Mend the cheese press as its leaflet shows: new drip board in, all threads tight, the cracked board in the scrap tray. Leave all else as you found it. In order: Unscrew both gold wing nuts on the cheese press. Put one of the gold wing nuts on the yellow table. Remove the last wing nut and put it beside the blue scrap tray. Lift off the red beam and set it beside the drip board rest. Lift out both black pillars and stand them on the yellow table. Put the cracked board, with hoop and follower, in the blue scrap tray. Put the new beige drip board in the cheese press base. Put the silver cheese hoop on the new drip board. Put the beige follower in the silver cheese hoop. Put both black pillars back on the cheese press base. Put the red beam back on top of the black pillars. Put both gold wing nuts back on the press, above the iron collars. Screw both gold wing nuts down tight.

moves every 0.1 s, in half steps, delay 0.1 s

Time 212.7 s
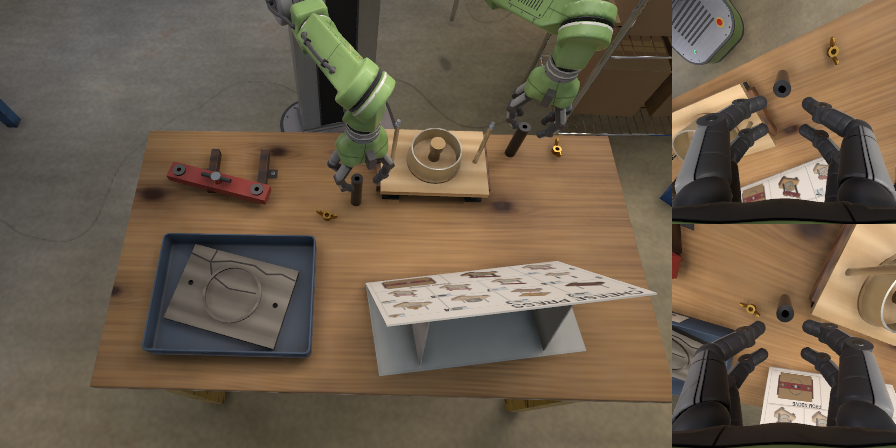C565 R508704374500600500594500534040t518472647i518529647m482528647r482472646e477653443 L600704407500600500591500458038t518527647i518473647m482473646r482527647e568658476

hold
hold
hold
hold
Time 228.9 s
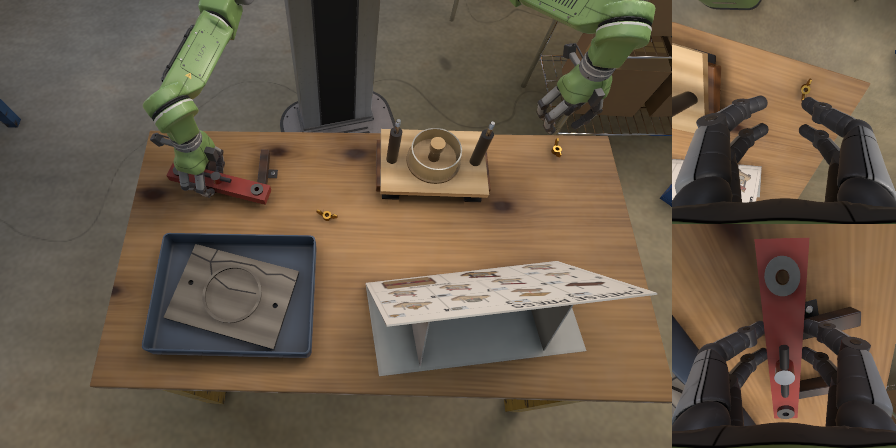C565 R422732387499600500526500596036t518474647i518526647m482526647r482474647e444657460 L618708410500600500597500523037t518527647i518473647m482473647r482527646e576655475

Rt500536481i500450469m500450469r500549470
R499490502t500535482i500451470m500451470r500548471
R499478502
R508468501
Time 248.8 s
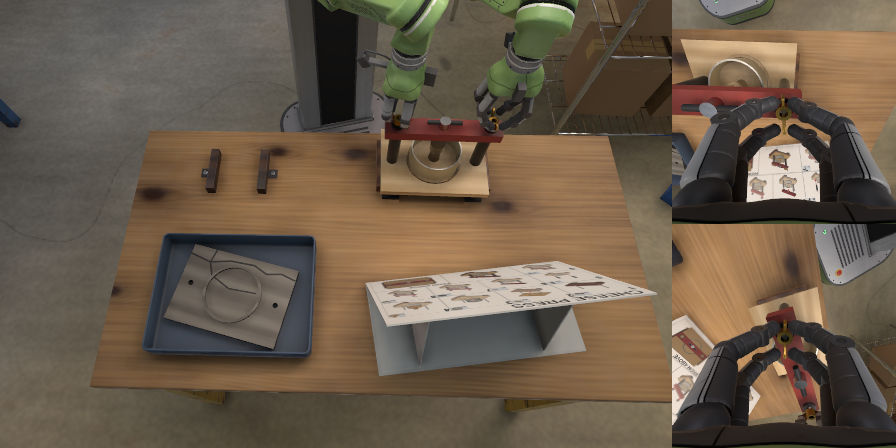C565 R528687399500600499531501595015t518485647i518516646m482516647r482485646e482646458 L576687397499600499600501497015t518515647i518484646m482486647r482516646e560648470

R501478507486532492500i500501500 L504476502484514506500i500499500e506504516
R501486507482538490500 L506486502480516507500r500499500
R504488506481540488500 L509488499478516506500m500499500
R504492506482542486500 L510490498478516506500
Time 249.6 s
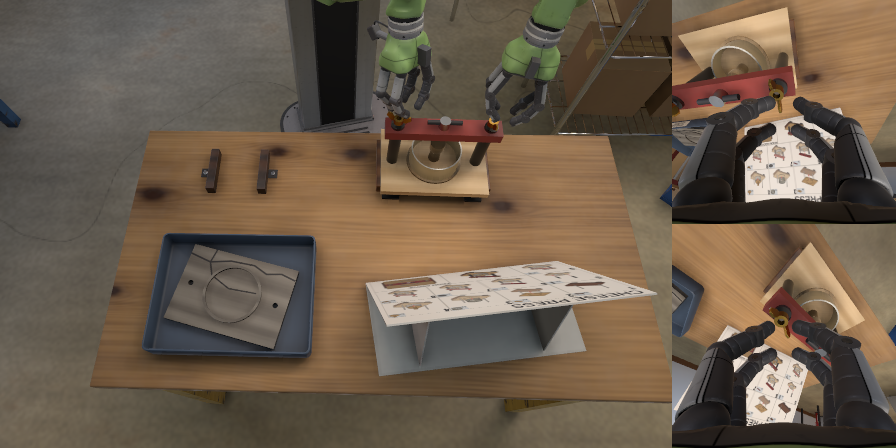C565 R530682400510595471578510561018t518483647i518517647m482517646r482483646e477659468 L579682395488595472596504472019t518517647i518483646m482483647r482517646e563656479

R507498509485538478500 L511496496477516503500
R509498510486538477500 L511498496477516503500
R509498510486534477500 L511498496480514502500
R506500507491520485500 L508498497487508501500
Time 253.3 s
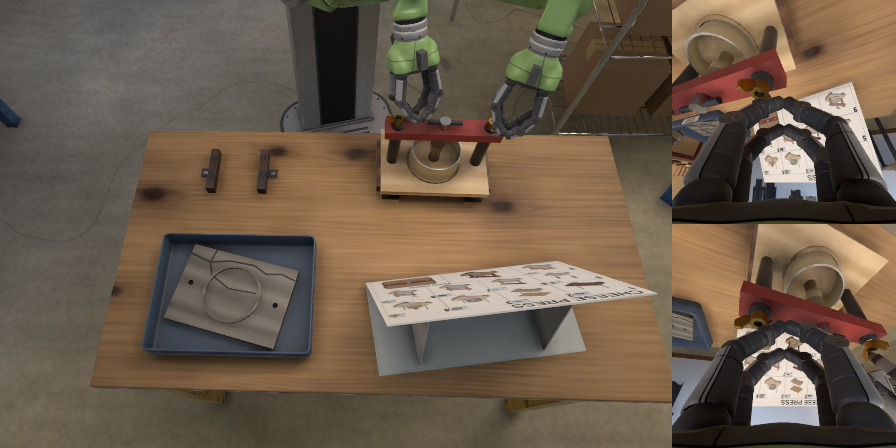C565 R537687397516588456594500534000t519495646i518507646m482506646r482494646e476668471 L578688389481588457592500460000t518506647i518494646m482494646r482507646e563662482

R471498461 L445498507t500497498
R457498468i500496498 L446500520t500496498i500501499
R448500480t500503499i500493497m500494498r500506498 L455504533500500500500t500496498
R446502499t500507496i500487493m500488494r500512494 L475502542
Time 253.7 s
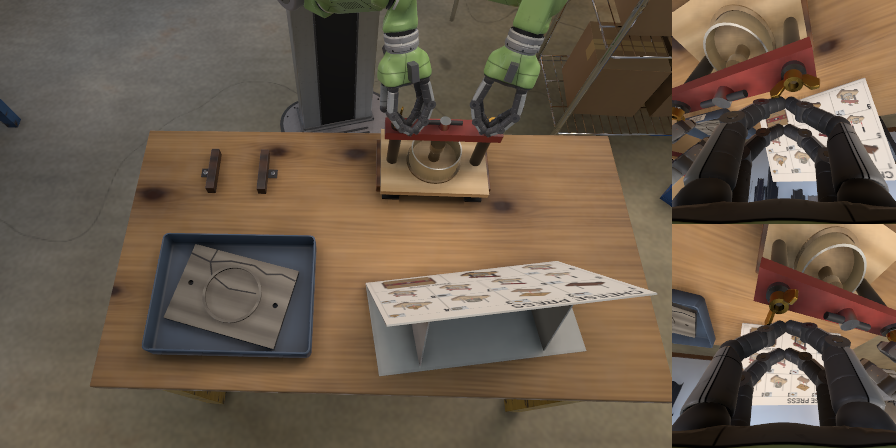C565 R529687390516588456594499534000t519496645i518508646m482506646r482494646e474668470 L568687392481588457592500460000t518507646i518494646m482494646r482507646e559665487

R452502516t500501499i500496498m500497498r500503498 L494500543
R469498532t500501499m500497499r500503499 L516500539t501492497i500508496m500509496r500491496
R484498541t500505498i500490496m500491496r500508496 L532500531t501488495i500515493m500515493r500484493
R505500544t500510496i500483493m500485493r500515493 L546500515t501488495m500516493
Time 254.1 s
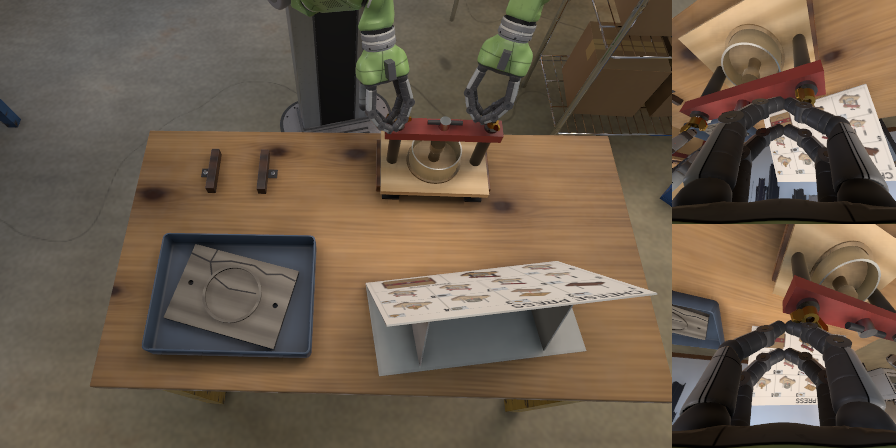C565 R522687395517588455594499534000t519495645i518507646m482506646r482494646e469670475 L571687400481588456592499460000t518505645i518494645m482495645r482506646e558666492

R523502543t500511495i500484492m500485492 L551502498i500516493
R539504532i500485493m500485493r500515493e511494505 L546502479r500485492
R550504520t500512495i500485493r500515493e519492495 L538500466i500517492r500484492
R551500502e528490486 L522498459t500497498i500508497m500506497r500494497
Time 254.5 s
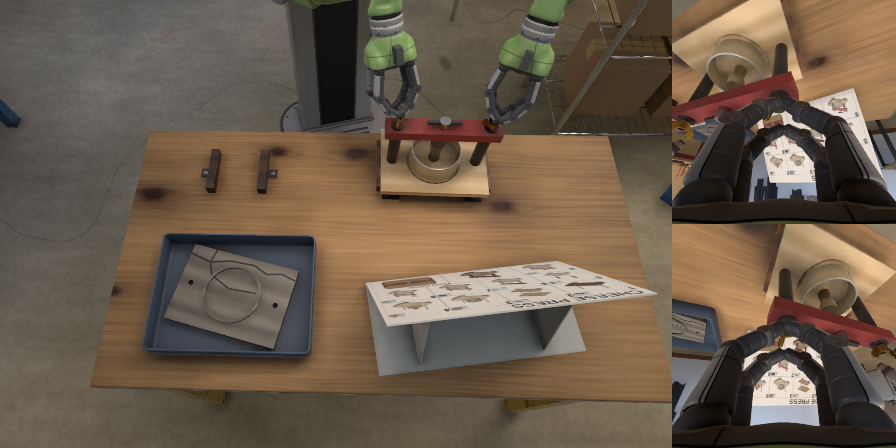C565 R529688402516588456594500534000t519495646i518506645m482505645r482494645e470669477 L580688396481588457592500460000t519504646i518493646m482495646r482506646e563664487

R544498493t500505498i500494498m500494498r500506498e529492482 L504498460t500499500i500504499m500503499r500497499
R525498493t500502499i500497499m500497499r500503499e519494486 L497498477t500498499
R505498498m500497499r500503499e507498494 Lt500498499
Rm500497498e500500500 L495496502m500503498
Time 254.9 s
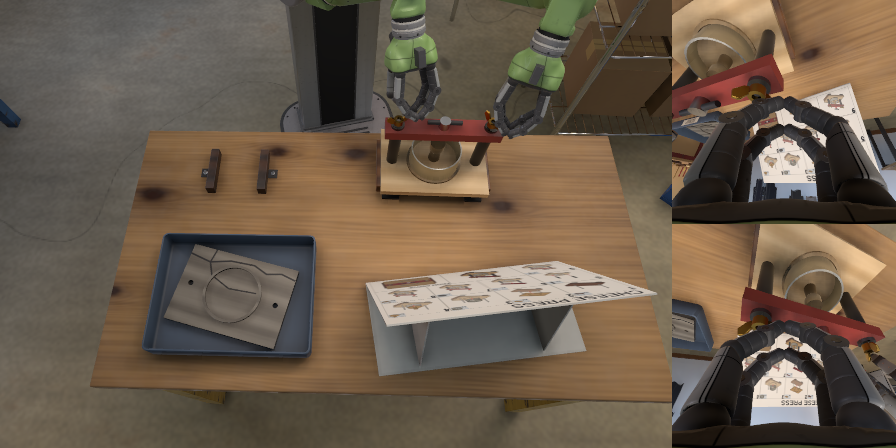C565 R535688400516588456594500534000t519495646i518507646m482506646r482494646e474668474 L581688391481588457592500460000t519506646i518493646m482494646r482507646e564663483

hold
hold
hold
R498500499r500503498
R496500498t500502498 Li500502498
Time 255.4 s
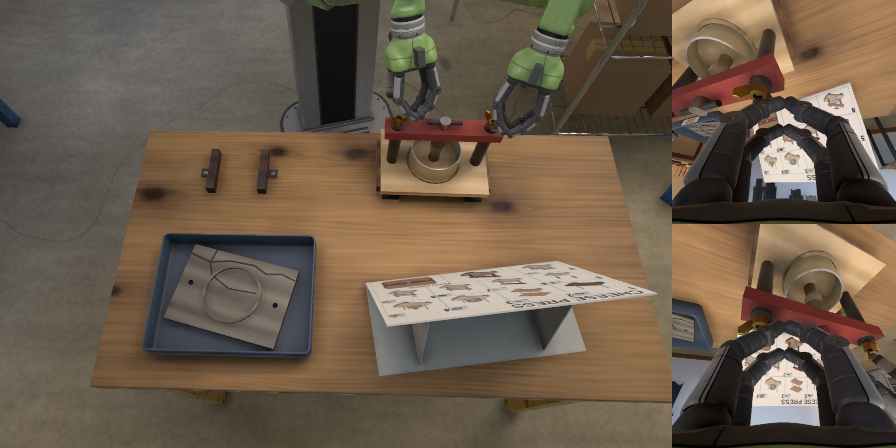C565 R535688400516588456594500534000t519495646i518507646m482507646r482494646e474668474 L581688391481588457592500460000t518507646i518494646m482494646r482507646e564663483

Ri500497498
hold
hold
hold
R503500484m500497499 L480498491t500498498
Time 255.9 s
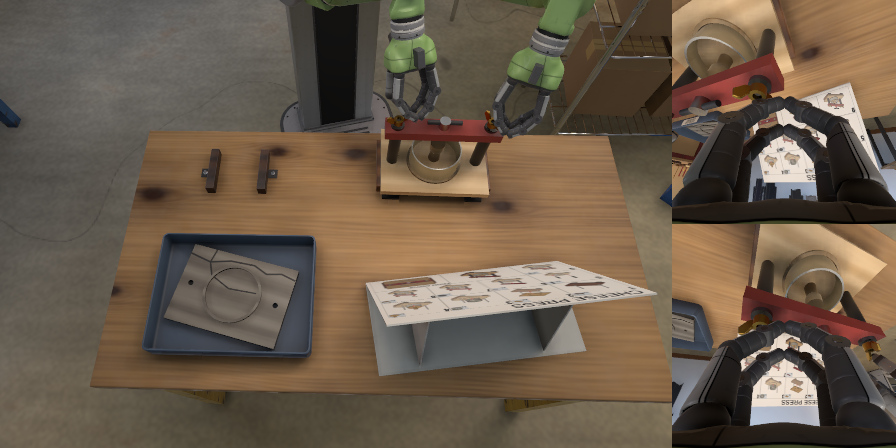C565 R535688400516588456594500534000t519495645i518508646m482506646r482493646e474668474 L581688391481588457592500460000t518506646i518494645m482494646r482507646e564663483

R505500467 L463498484
R493500460 L452500490
R476498459t499504499i500494498m500494498r500506498 L447500501i500502500r500497498
R460500467t499507497i500488495m500488495r500512495 L447502516t500497499i500500501
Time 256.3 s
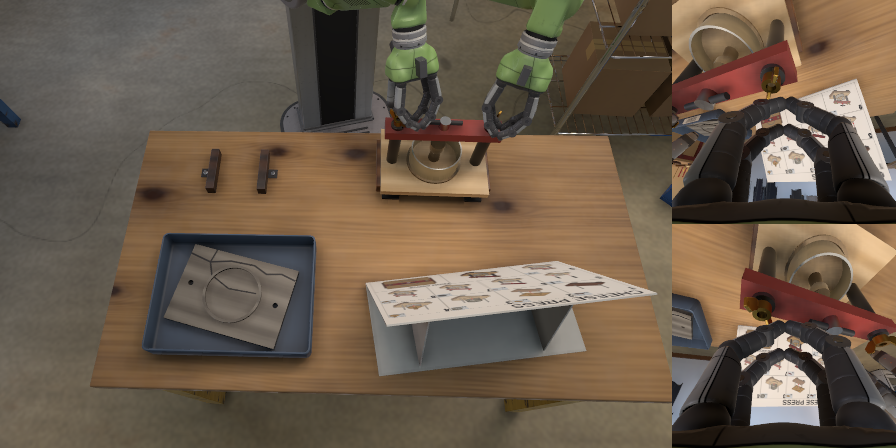C565 R534688393516588456594500534000t519496645i518508646m482506646r482493645e476667470 L574687390482588456592499460000t518509646i518497644m482494646r482506646e561663483

R449500478t500508496i500485493m500485493r500515493 L452506530i500498501
R445502496t500501499i500494498m500495498r500505498 L471504542
R450500515t500499500i500497499m500498499r500502499 L492500544i500501499
R467498531i500498499m500499499 L513498540t500494498i500505498m500506498r500494498
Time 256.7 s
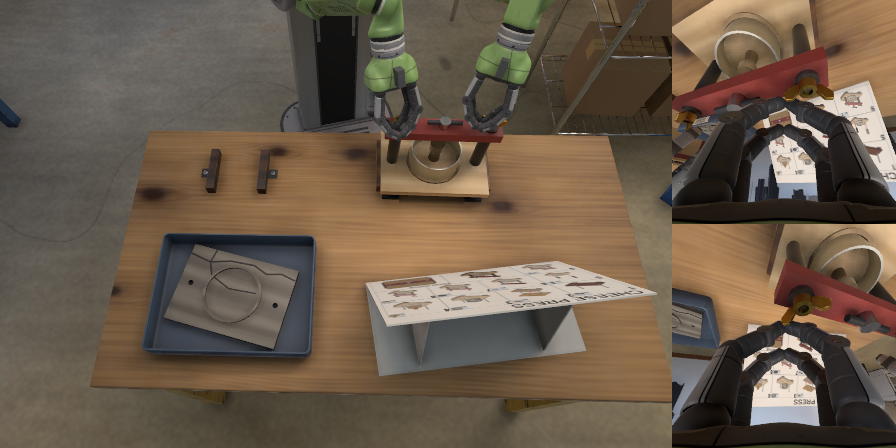C565 R524688390517588456594499534000t518496645i518507646m482506646r482494646e471669472 L567688396482588456592499460000t518508646i518494645m482494646r482507646e558666490

R483500540t500504498i500492496m500492496r500508496 L531500533t500490495i500511495m500512494r500487494
R503500545t500509496i500485493m500485493r500515493 L545502517t500488495i500515493m500516492r500484492
R520502544t500510496i500485493m500485493r500515493 L551502498
R538504534i500485493m500485493 L548500479i500516493m500515493
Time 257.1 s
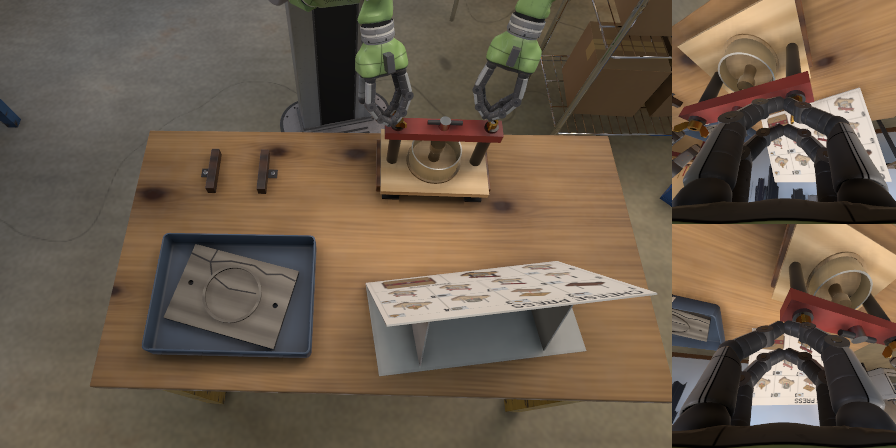C565 R523687399517588455594499534000t518495645i518506645m482506645r482495645e468670477 L576688400481588457592500460000t518504645i518493645m482495645r482506645e560666491

R548504521t500511495 L540500467m500515493
R550502504i500485493r500515493 L521500461t500493497i500512495m500511495r500489495
R548500490t500505498i500494498m500494498r500506498 L504498460t500499499i500504499m500503499r500497499
R532498477t500502499i500497499m500497499r500503499 L484498467
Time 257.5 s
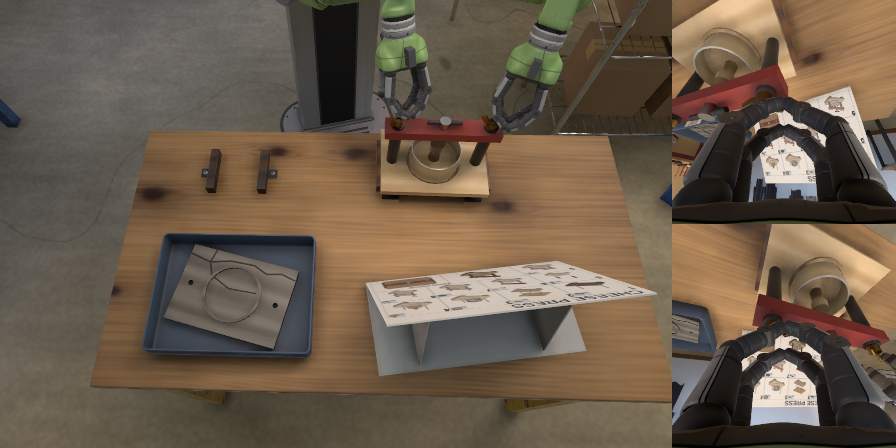C565 R534688400516588456594500534000t518495646i518506646m482506646r482494646e474669475 L581688392481588457592500460000t518505646i518493646m482495646r482506646e564663484

R516498468m500497499r500502499 L467498475i500503499m500503499r500497499
R494498463t500502499i500497498 L453498488
R475498461m500497498 L445498502t500497499
R460500467 L445500517m500503498
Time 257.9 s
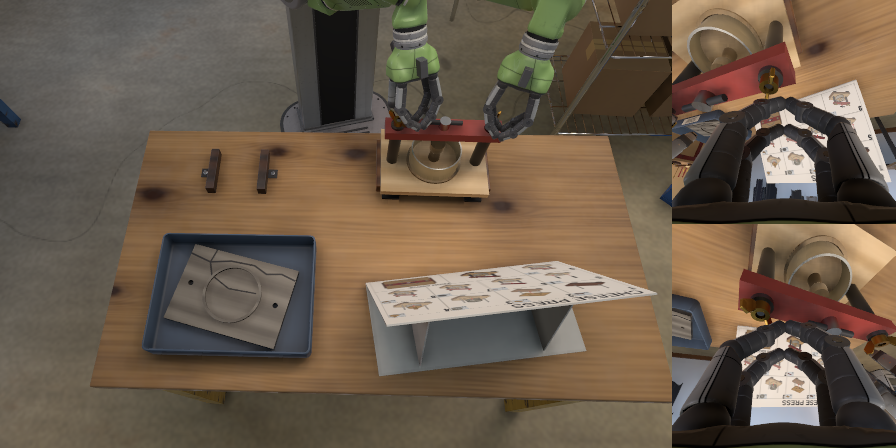C565 R535688393516588456594500534000t519496645i518508646m482506646r482493646e476667470 L574687389482588457592499460000t518508646i518496645m482494646r482507646e561663483

R449500476t500504498i500490496m500492496r500509496 L451506529t500496498
R445502491t500508496i500484493m500486493r500514493 L470504539i500501499
R451502512t500505497i500488495m500489495r500511495 L490498544m500503499
R466498529t500500499i500497499m500498499r500502499 L512498542t501495498i500505498m500506498r500494497
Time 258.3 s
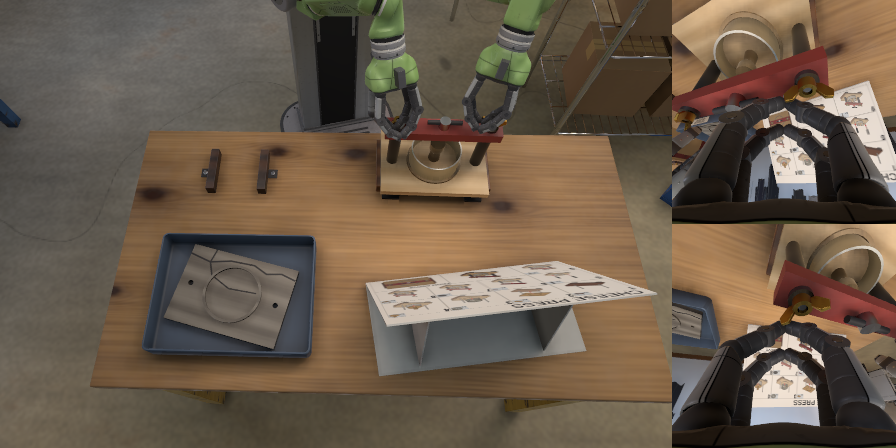C565 R524689390517588456594499534000t518496645i518507646m482506645r482494645e471669472 L567688396482588457592499460000t518508646i518494646m482494646r482507646e558666490

R481498540r500501499 L528500536t501490496i500511495m500512495r500487494
R500500546i500497499 L543502521t501488495i500515493m500516492r500484492
R516502544 L549502502
R535504535 L547502481i500516493
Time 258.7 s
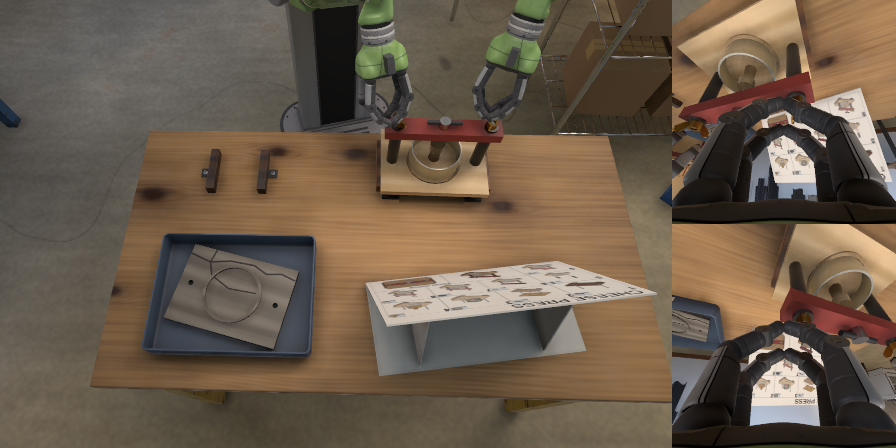C565 R523688399517588455594499534000t518494645i518506646m482506645r482493645e468670477 L575688400481588457592500460000t518504645i518494646m482495645r482506645e560666491

R547504522t500502499i500499499 L540500467t500490496
R552502505 L526498461m500515493
R548498495r500503499 L508498460t500497499i500507498m500506498r500494498
R531498489t500498501i500502502m500500501r500499501 L496498470r500495498
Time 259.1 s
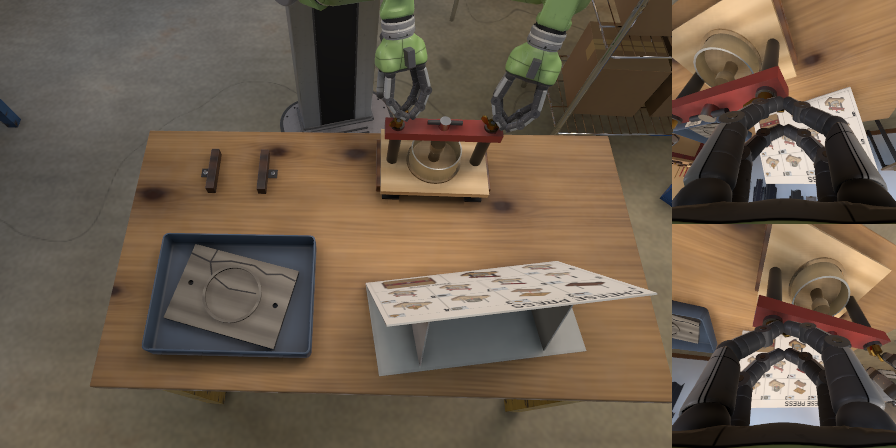C565 R534689401516588456594500534000t518494645i518507646m482506645r482493645e473669475 L581689392481588457592500460000t518505646i518493646m482494646r482506646e564663484

R513496490r500500501 L490496483t500492496i500512494m500511495r500489495
R502486496 L492488494t500488494i500517491m500516492r500484492
R496476500t500500501i500499500m500499500r500502500 L495476502
R497468503t500501500i500498499 L498466504i500516492
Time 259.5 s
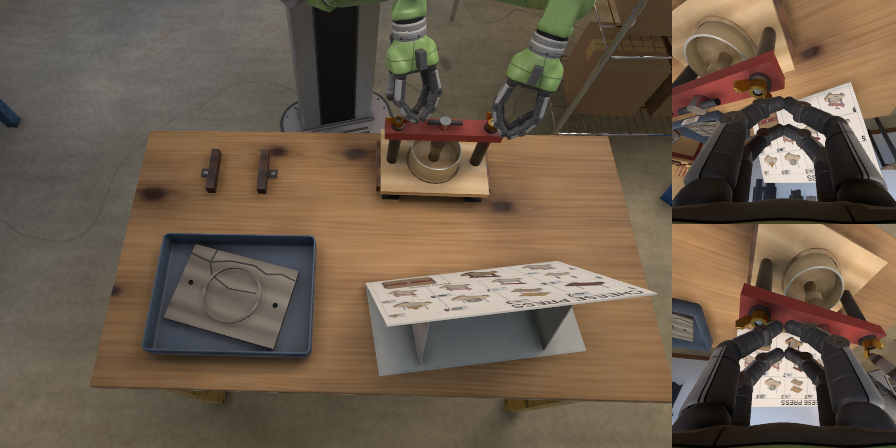C565 R536686399516588456594500534000t519492646i518508647m482507647r482492647e475668473 L580686390481588457592500460000t518505646i518494646m482495646r482506646e564662482

R497466503t500502500m500498500r500502500 L498466504i500517492m500516492r500484492
R499478502t500502498i500494497m500494497r500505497 L499478502i500516492m500515492r500485492
Rt500506496i500488494m500488494r500511494 L499492502t500496498i500507497m500506497r500494497
Rt500509495i500483491m500484491r500516491 Lt500498499i500503499m500503499r500497499
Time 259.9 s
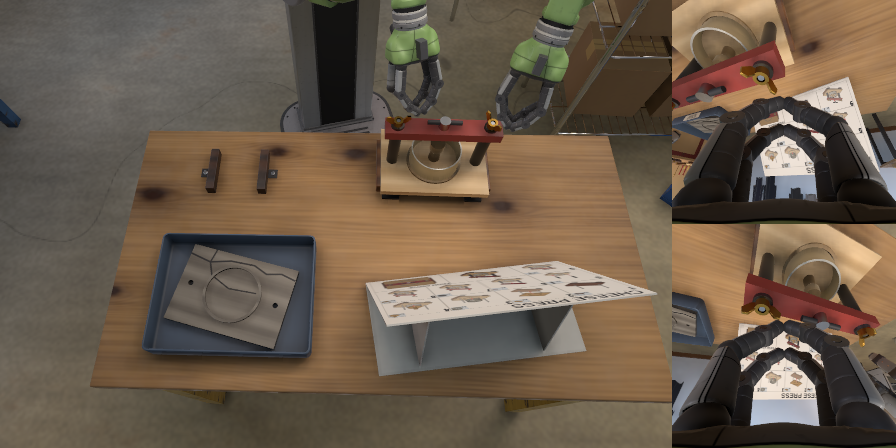C565 R536682399516588456594500534000t519493645i518506646m482506646r482494646e476666472 L581682390481588457592500460000t518505646i518494646m482495646r482506646e565661481

Rt500503499i500494497m500494497r500506497
Rt499500500i500497499m500497499r500503499 Li500503498m500503498r500497498
R497498503i500498499r500502499 Lt500498498m500503498
R495498502500490504500t500499500i500499500m500499499r500501499 L496498505504494502500t500499499i500502499m500502499r500498499
R489500500502472512500t500496500i500505500m500504500r500496500 L492500509512484503500t500505500i500496500m500496500r500504500
R487500499504460517500t500491501i500511501m500511501r500490501 L489500510516476503500t500511501i500490501m500489501r500510501
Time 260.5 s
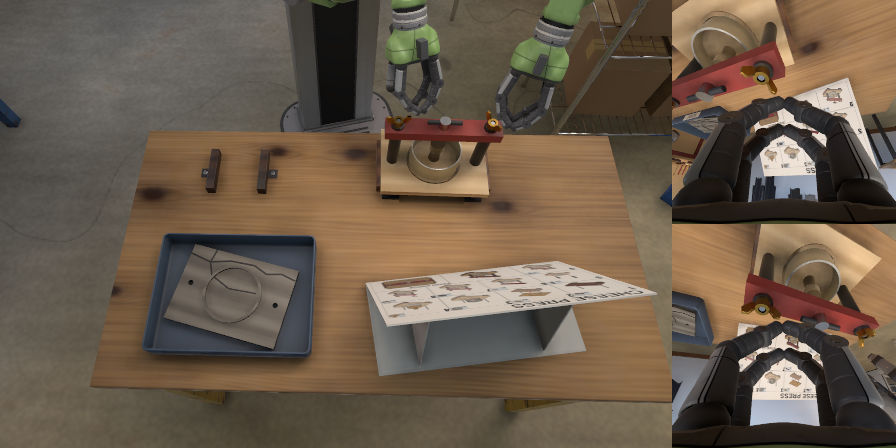C565 R535682399517589457592502539000t518491646i518506646m482506646r482493646e476665472 L580682391482589458593501463000t518506646i518493646m482494646r482507646e564660481

R486500498504456517500t500491501i500512501m500512501r500489501 L490500509519474502500t500512501i500488501m500488501r500512501
R487500499505456518500 L492500509519474502500t500508500r500509501
R489500500507458518500m500504500r500496500 L492498509519474502500i500496500m500496500r500504500
R489498500509458519500r500499500 L492500509519474502500
